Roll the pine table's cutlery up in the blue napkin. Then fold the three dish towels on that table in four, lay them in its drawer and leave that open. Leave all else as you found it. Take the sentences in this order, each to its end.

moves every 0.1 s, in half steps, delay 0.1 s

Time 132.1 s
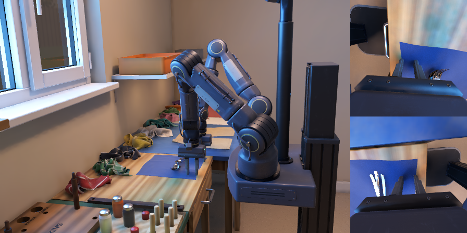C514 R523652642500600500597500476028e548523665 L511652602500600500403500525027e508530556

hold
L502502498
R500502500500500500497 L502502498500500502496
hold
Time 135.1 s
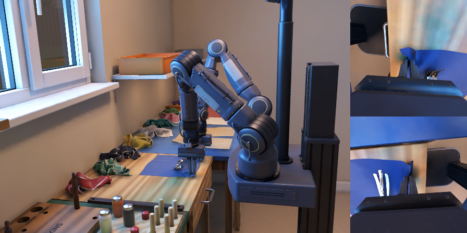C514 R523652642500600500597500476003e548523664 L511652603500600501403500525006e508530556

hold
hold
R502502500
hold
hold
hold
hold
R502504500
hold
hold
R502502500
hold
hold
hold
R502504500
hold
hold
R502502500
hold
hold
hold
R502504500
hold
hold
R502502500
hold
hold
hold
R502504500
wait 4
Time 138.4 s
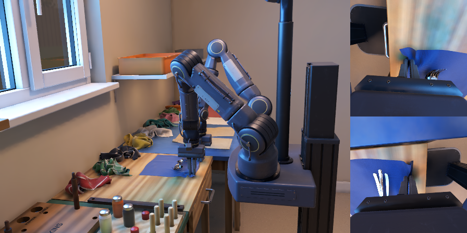C514 R523652642500600500597500476003e548523664 L511652603500600501403500525006e508530556

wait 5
R502498500500502500500 L500500496
R500492500 L500494498
R500484500 L498486498498500502500
R498478502500500500495 L498480500498500500500
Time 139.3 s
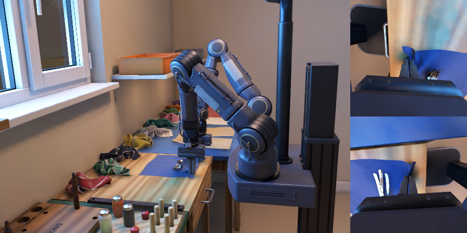C514 R522651642500600500597500475002e550522665 L511651603500600500403500524002e509529555

R496478502500500498500 L496478500498500498500
R494478501499500494500 L494478499498500496500
R490478501499500492500 L492480501499500494500
R490480503497500492500 L492482501497500492500
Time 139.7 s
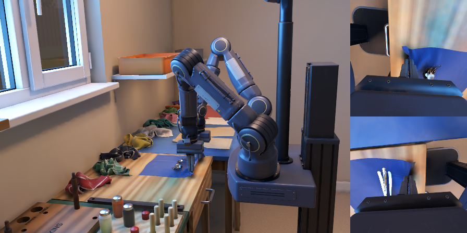C514 R521646642503600499597497475002e554521667 L510646603502600499403502525002e508529551

R492486501497500492500 L492486499497500492500
R494490501499500494500 L494490499499500492500
R498494500500500496500 L498494500
hold
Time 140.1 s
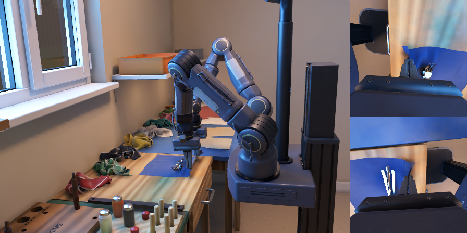C514 R519643643508600498597492475002e554521668 L508643603508600498403509524002e505530549

hold
hold
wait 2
R496496500498500498500 L498494500498500498500
R490490501499500494500 L492490501497500494500
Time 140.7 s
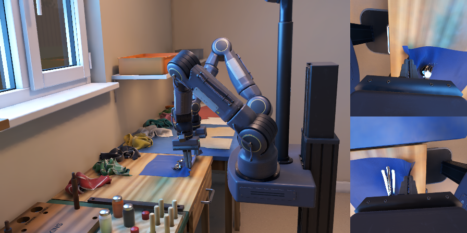C514 R519643643509600498596491475002e554522669 L508643603508600498403509525002e505530549

R484486502499500490500 L485484504497500488500
R480484502498500486500 L481482504498498486500
R478486502496500481500 L477486506496500483500
R477492504494500479500 L477492506496500479500
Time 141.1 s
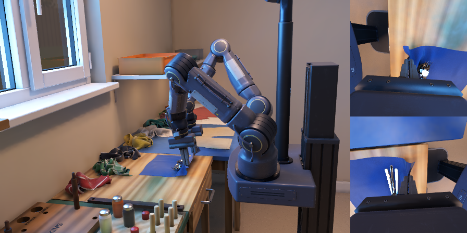C514 R515640643518598496595482475002e550525670 L504640604517598495405518523002e501534547

R475498505494500479500 L477496506494500479500
R475500505494500479500 L477498504494500479500
R477502506494500479500 L479498504496500479500
R477504506496500479500 L479500504496500479500
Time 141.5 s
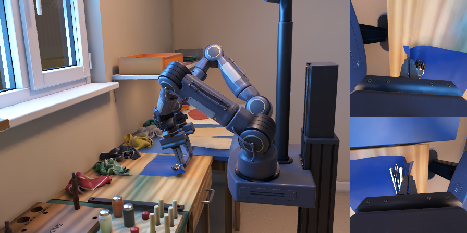C514 R509640645533594491591466477002e542532672 L499639606533594491409534523002e496542548

R477508504496500479500 L479502504494500479500
R475510505496500479500 L479504504494500479500
R475512505494500481500 L479508504496500481500
R477514504496500483500 L481512504496500483500
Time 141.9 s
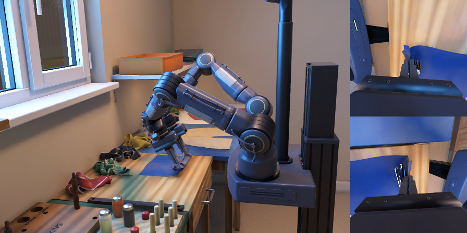C514 R504642646547587488584451478002e533542671 L494640607548587488415549521002e491552551

R483514504498500486500 L486510502496500485500
R490510503497500490500 L490506501497500490500
R496504500 L496504500
hold
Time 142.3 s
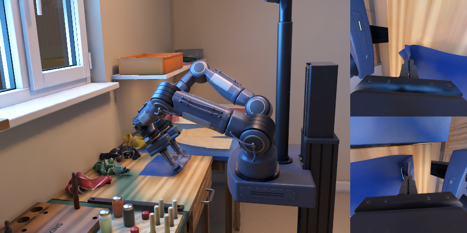C514 R500645647555582485579443480002e528548671 L491642608556582486421557520002e489558554

hold
hold
R500500500 L500498498500500500500
R498500500500500498500 L498498500500500498500
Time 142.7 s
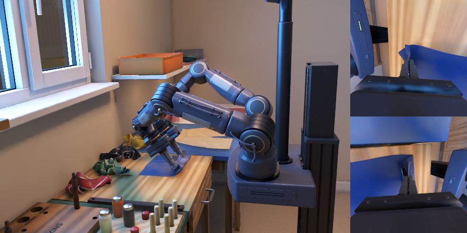C514 R500645647555582485580443480002e528548671 L491642608556582486421557520002e489558554

R496500502501500494500 L494498501498500496500
R494500501499500494500 L492500501499500494500
R492500501499498494500 L494500501499500494500
R494500501499498494500 L494500501499500494500
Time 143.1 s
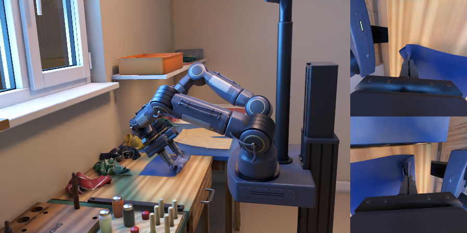C514 R498645648559579485577439481002e526551670 L489642609559579485423561519002e489561555

R494502499499500494500 L492502501500500496500
R494504501499500494500 L492504501500500496500
R494504501 L494502501498500496500
R494506499500500496500 L494504499498500496500
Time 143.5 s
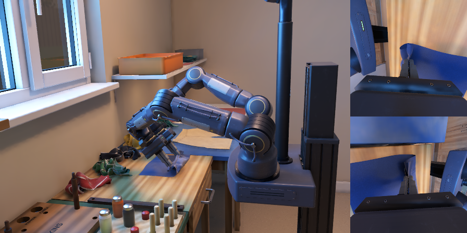C514 R497646648562577485575436481002e523555669 L487643609562577485425564519002e488564557

R496504500500500496500 L496506500498500496500
R496506500498500496500 L494508499498500496500
R496506502498500496500 L496508500500500496500
R496506502 L496506500
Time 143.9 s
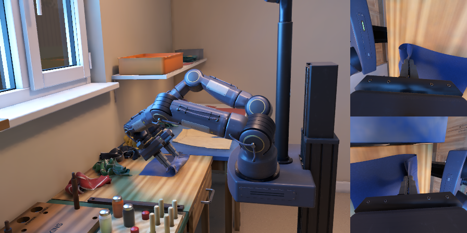C514 R495647649565575484572434482002e521558668 L486645609564575484427566518002e488568559

R498504498500500498500 L498504500498500498500
hold
R502500500
hold
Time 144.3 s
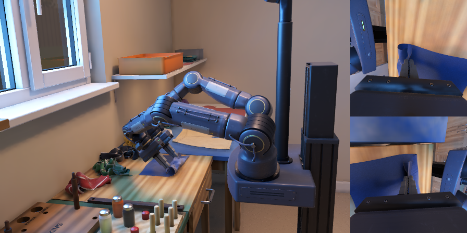C514 R495648649565574484572433482002e520560668 L486645610565574483428567518002e488570560

hold
hold
hold
hold
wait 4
